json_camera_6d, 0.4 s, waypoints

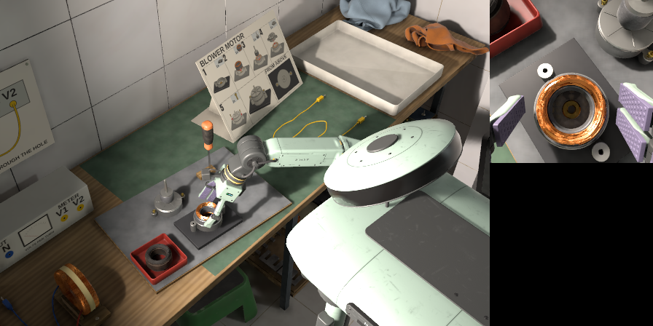R -105 133 1616, -50 65 57, -9 -70 71, 91. Base. Camera 2148, 0 -72 -70
{"arm": {"position": [-0.105, 0.133, 1.616], "rotation": [-0.861, -0.306, -0.405, -0.088, -0.696, 0.712], "gripper": 0.091}, "base": [0.000, 0.000, 0.000]}

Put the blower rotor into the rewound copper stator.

{"arm": {"position": [-0.117, 0.095, 1.599], "rotation": [-0.852, -0.318, -0.417, -0.087, -0.698, 0.711], "gripper": 0.073}, "base": [0.000, 0.000, 0.000]}
